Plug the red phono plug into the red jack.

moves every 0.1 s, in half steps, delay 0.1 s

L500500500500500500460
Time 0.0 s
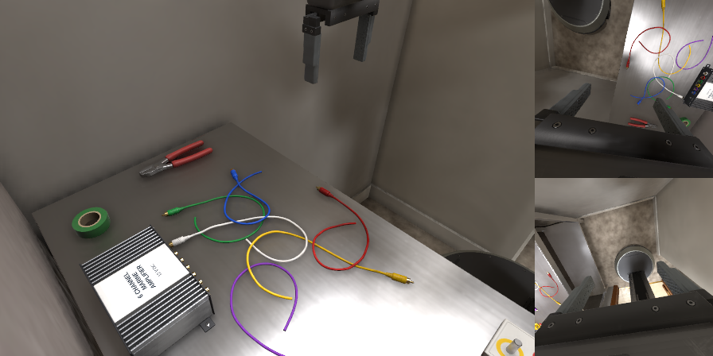C541 R599541472500600500575500566110e665452476 L525560383500600500425500434110e552472329

L502508498500504500460
L502522494498512498460
L503532492496526498460
L503534492492540495460
L505534490490552495463
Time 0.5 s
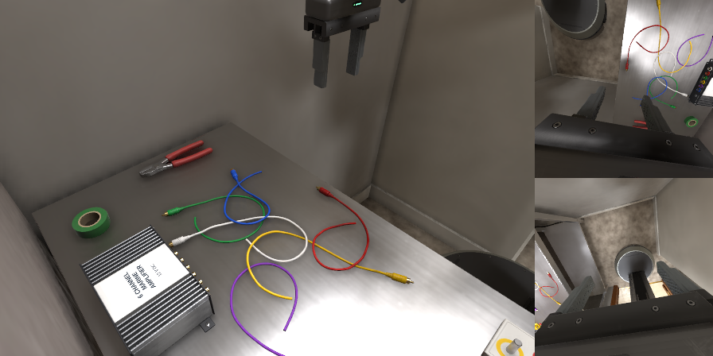C541 R598541472500600500575500566110e665452476 L525565382502600497415500447049e550474331

L503532490488558495500
L503532490488564495500
L503532490488564497500
L501534488488564499500
L501534488488564501500
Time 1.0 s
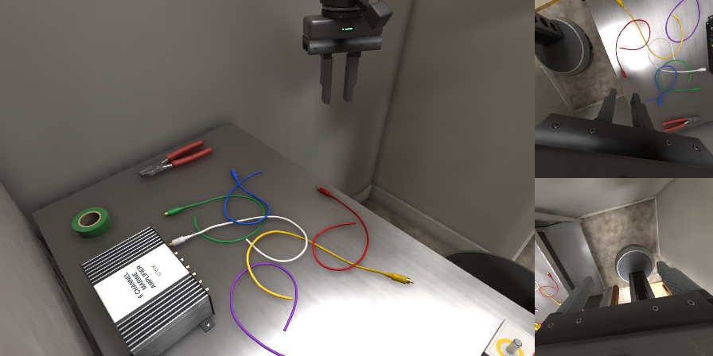C541 R599541472500600500575500566110e665452476 L526573379501599487400500492026e548474338

L499532490488564501500
L499532490488564503500
L499532492488564505500
L499532492489564507500
L499532492489564507500
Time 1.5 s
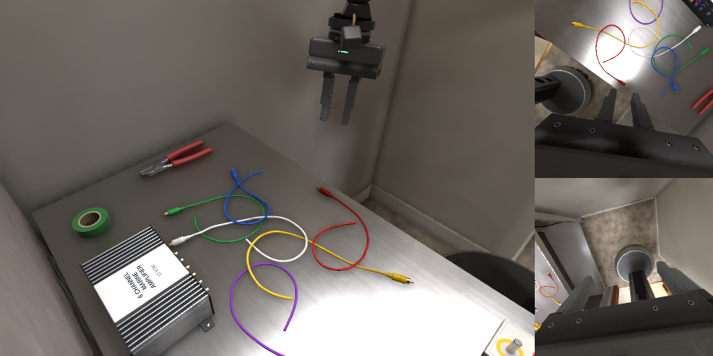C541 R599541472500600500575500566110e665452476 L525582377487597479414500551026e545474346

L499534492489564507500
L496534494491564509500
L496532496493564512500
L496532496493564512500
L498532496495564512500
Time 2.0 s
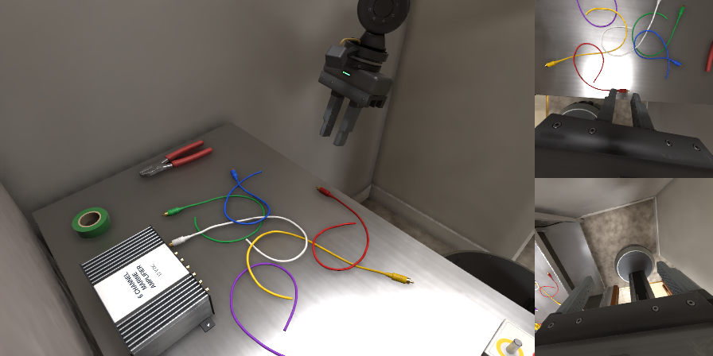C541 R599541472500600500575500566110e665452476 L524590375468593484455500589026e541479347

L498532496497564512500
L498532498499564512500
L498534498499566514500
L500532498499564514500
L500528498501558512500e526602371
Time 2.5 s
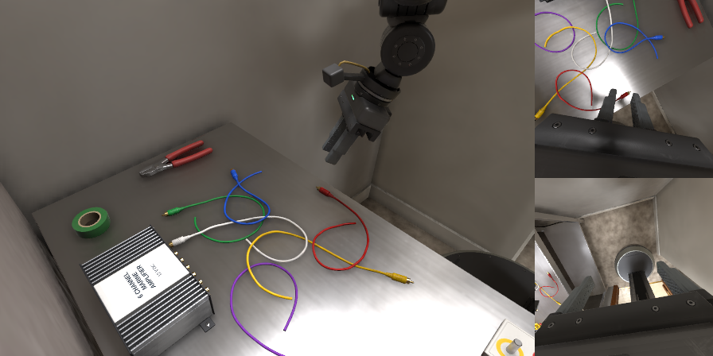C541 R598541472500600500575500566110e665452476 L524599374455589504509500600026e540495327

L502524500503548510500e538586382
L504522504503544508500e540550412
L504522506501542508500e533504448
L504524504503546508500e532482464
L504524500503548508500
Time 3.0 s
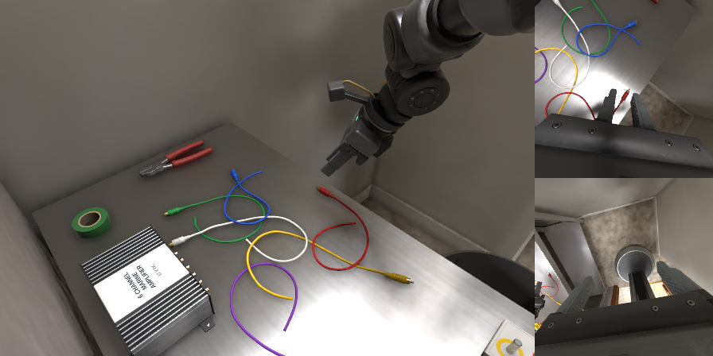C541 R599541472500600500575500566110e665452476 L525605375454586525547500588026e549505308

L502524498505546508500
L502526496506540506500
L502526494506528504500
L502524496504516504500
L504514498
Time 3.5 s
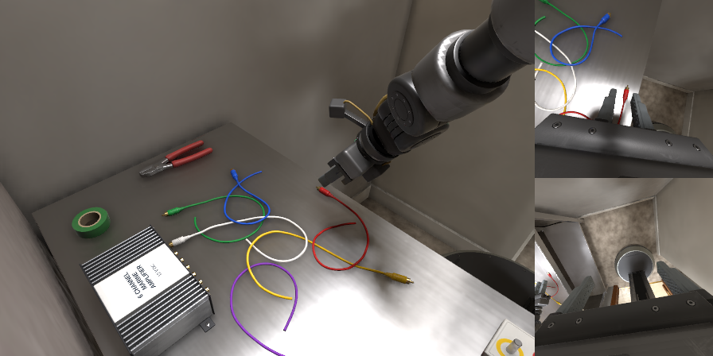C541 R598541471500600500575500566110e665452476 L525611374459582540570500572026e552505304

R502500502 L502504500500502500500
hold
L500500498
hold
hold
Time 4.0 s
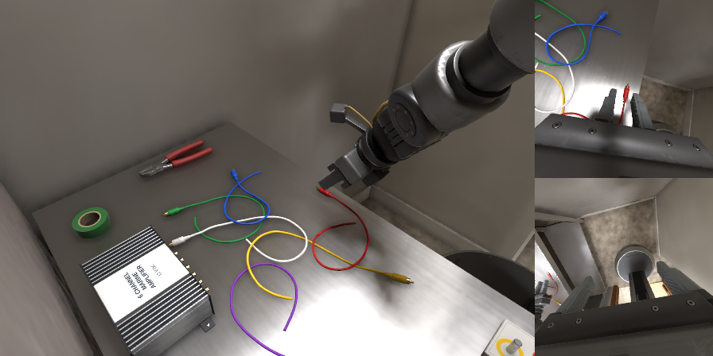C541 R599541472500600500575500566110e665452476 L525612374460582541571500570026e552506304

L502508506
L501522512
L501536516
L499544516
L497540512500502500500
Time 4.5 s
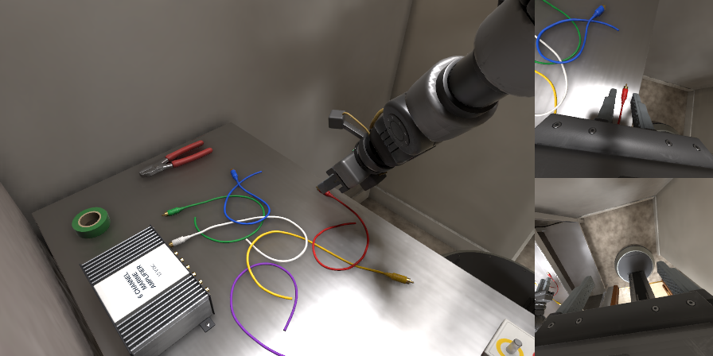C541 R599541472500600500575500566110e665452476 L525617377460582541571500570026e551511304

L498530506
L500516504
L500506502
hold
L500500500500500500474
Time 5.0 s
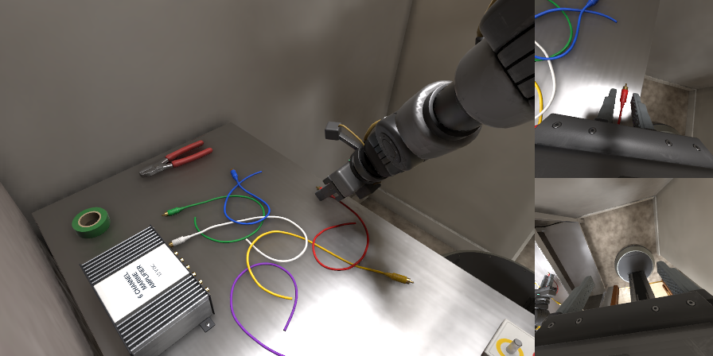C541 R599541472500600500575500566110e665452476 L525623378460582541572500570026e550519304

hold
hold
hold
hold
hold
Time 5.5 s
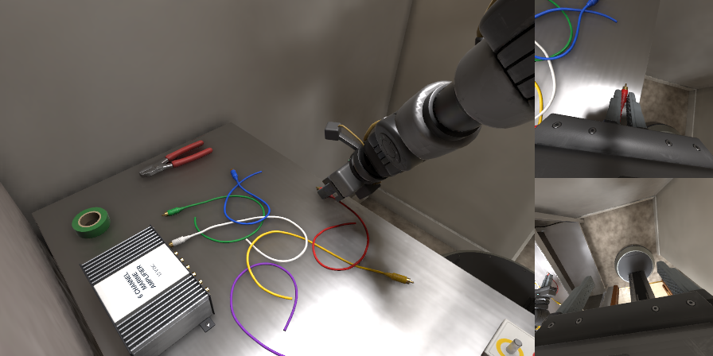C541 R599541472500600500575500566110e665452476 L525623378460582541572500570010e550519304

L496482496
L489466489500496500500
L474458472502482498500
L461464459504466496500
L451474451506454496500
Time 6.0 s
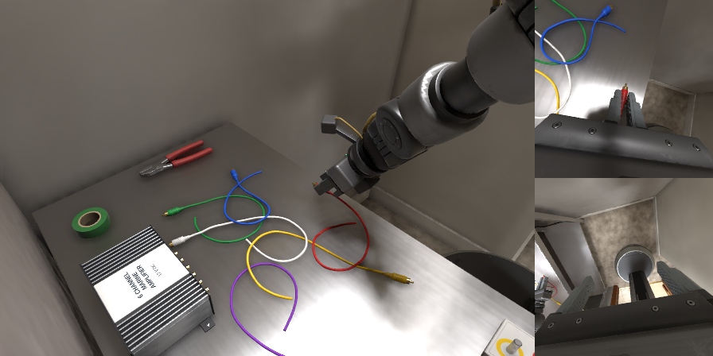C541 R599541472500600500575500566110e665452476 L521617374458582539566499575010e551513304

L449488449506448496500
L451498449506446496500
L451502451508444497500
L453504451508444499500
L455506451508446499500
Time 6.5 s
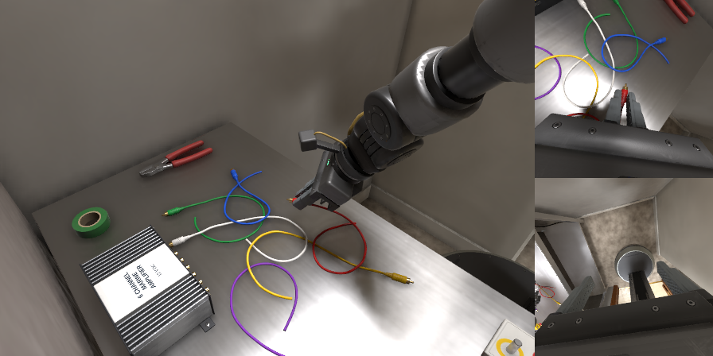C541 R599541472500600500575500566110e665452476 L508615360445581520521490597010e551509304

L455504449508446499500
L455504449508446501500
L453502449508444501500
L455504451508444501500
L455502451508446503500
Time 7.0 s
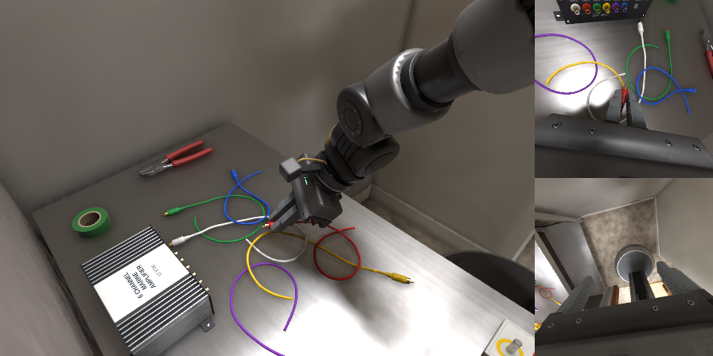C541 R599541472500600500575500566110e665452476 L497616349441581501479483596010e550512304

L457502451508446505500
L453500449506446504500
L451502447506448504500
L449500449504462502500
L449500451502478502500
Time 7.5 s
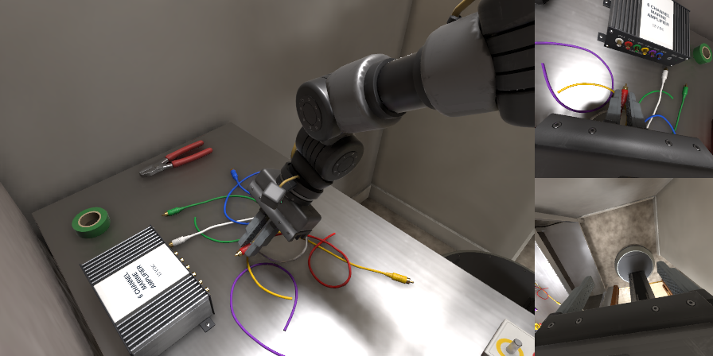C541 R599541472500600500575500566110e665452476 L484617335444580479438476575010e548522305

L457498459
L472498472
L487498487
hold
hold
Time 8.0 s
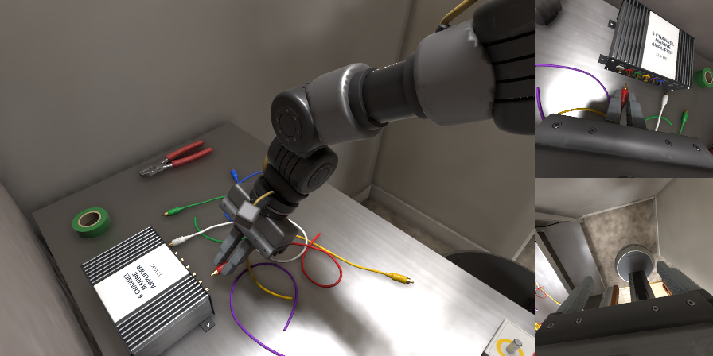C541 R599541472500600500575500566110e665452476 L478616328444579477436476572010e548522305

L494498498
L488498493
L487498491
L489500491
L491500491
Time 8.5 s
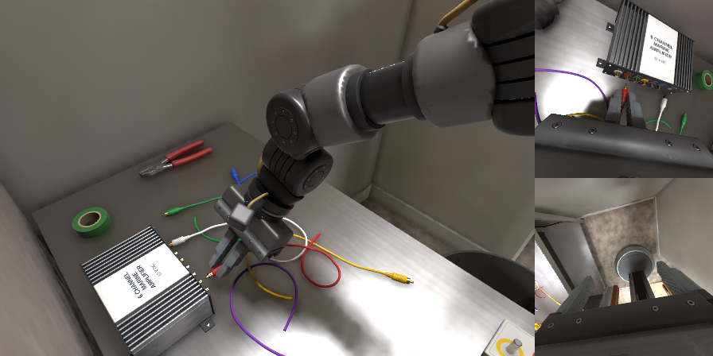C541 R599541472500600500575500566110e665452476 L475616327444579477436476573010e548523306

L492500493
L492498493
L491498491
L485500487
L481500485
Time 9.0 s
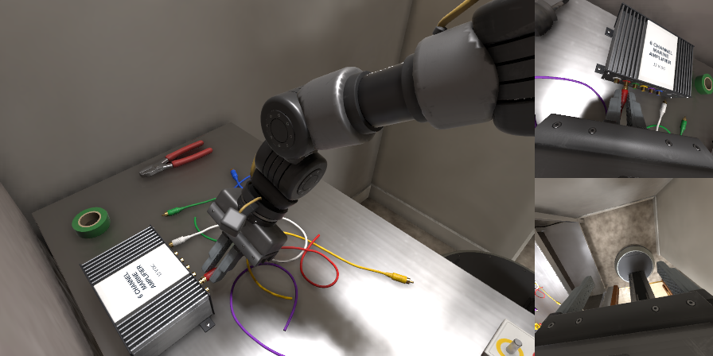C541 R599541472500600500575500566110e665452476 L473616324444580477436476573010e548523306

L481500483
L475500480
L475500480
hold
R494500496 L485500489
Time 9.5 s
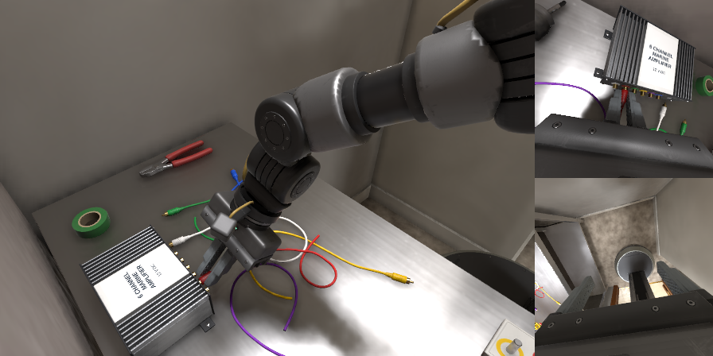C541 R599541472500600500575500566110e665452476 L472616324446581478436476573010e548523306

L490500493
L496500500
L502500502
hold
hold
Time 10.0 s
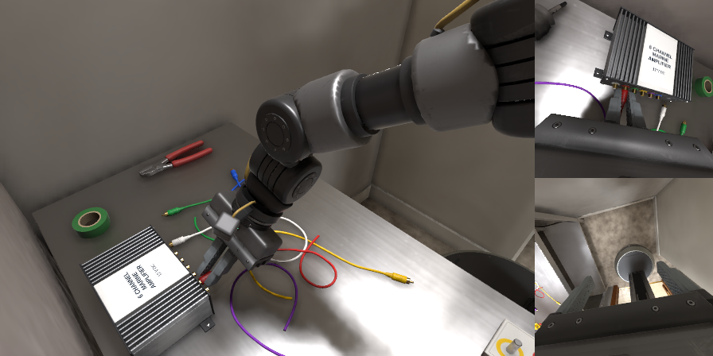C541 R598541472500600500575500566110e665452476 L472616324444580477436476573010e548523305

L502500502500498500500
hold
R500500500
hold
L502500500500500500515
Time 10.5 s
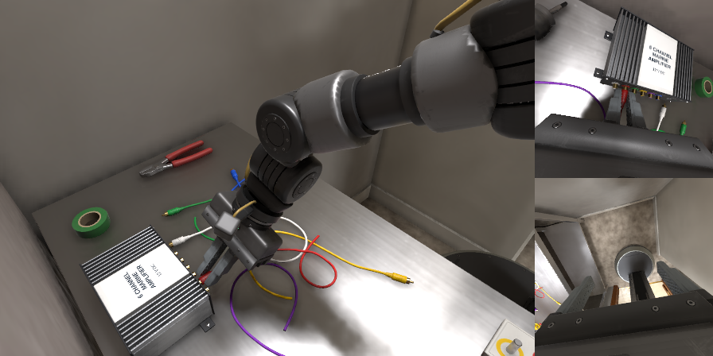C541 R598541472500600500575500566110e665452476 L472616324444580477435476572010e548523306

hold
L502498500
hold
L506490502500500500505
L514476503
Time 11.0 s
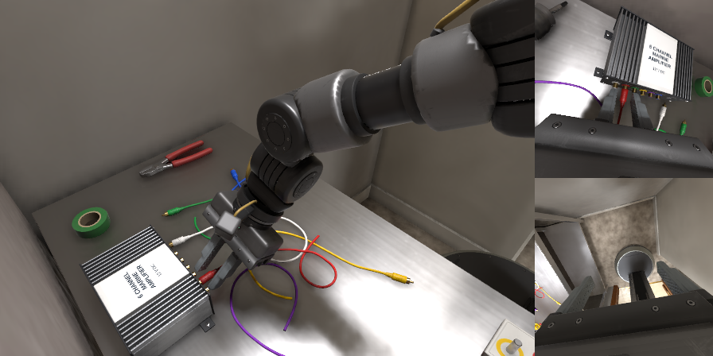C541 R598541472500600500575500566110e665452476 L472616324444580477435476572030e548523306

L524454506
L534434508
L536430508
L532438506
L522458505
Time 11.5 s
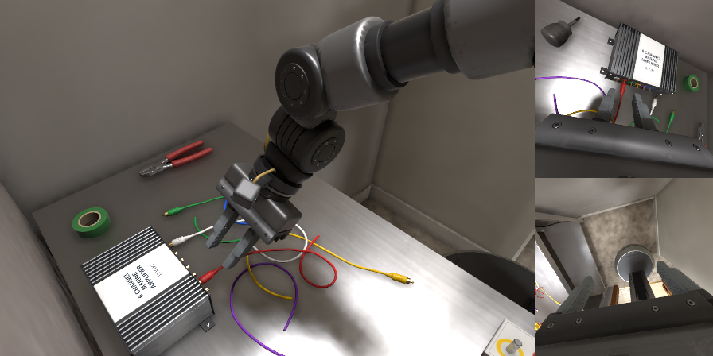C541 R599541472500600500575500566110e665452476 L479603326444579477435476572030e551511304

R500500500
hold
hold
hold
hold
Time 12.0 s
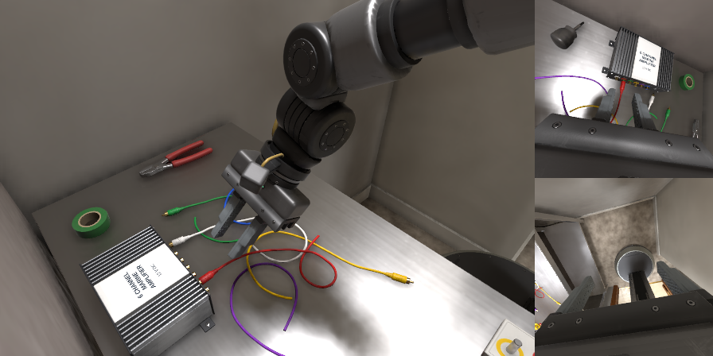C541 R598541472500600500575500566110e665452476 L481600326444580477435476572030e552507304

L502498500
hold
hold
hold
hold
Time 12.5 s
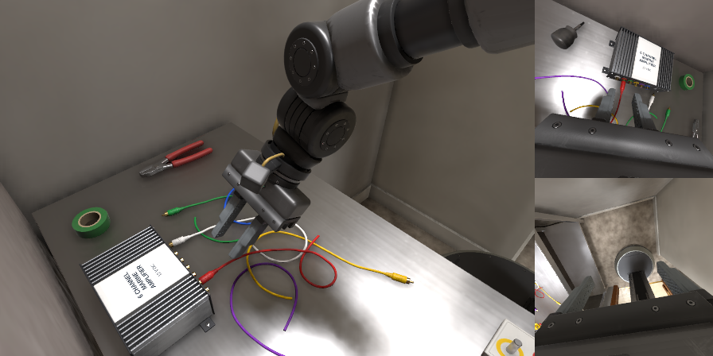C541 R599541472500600500575500566110e665452476 L481600326444580477435476572030e552507304

L500498500
hold
hold
hold
hold
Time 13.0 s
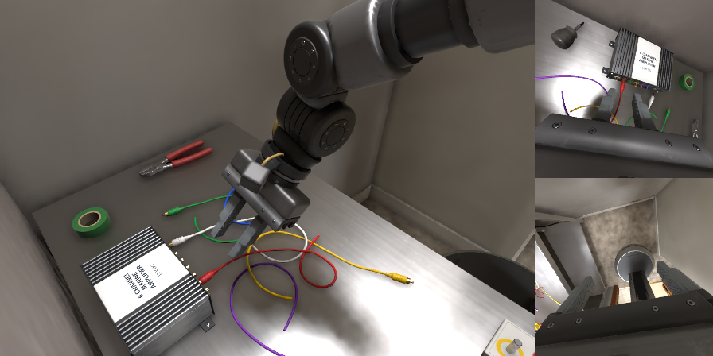C541 R599541472500600500575500566110e665452476 L481599326444580477435476572030e552507304

hold
hold
hold
hold
hold
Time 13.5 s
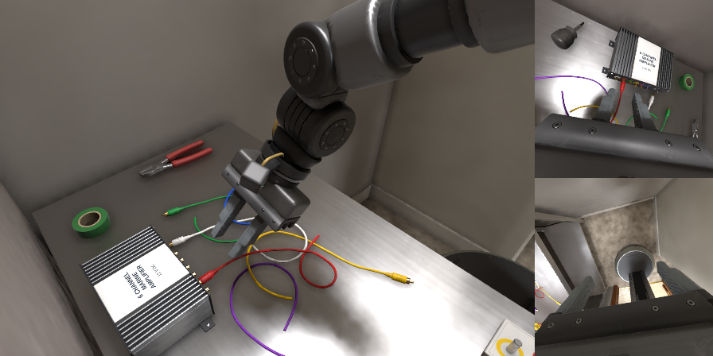C541 R599541472500600500575500566110e665452476 L481599326444580477435476572030e552507304

done
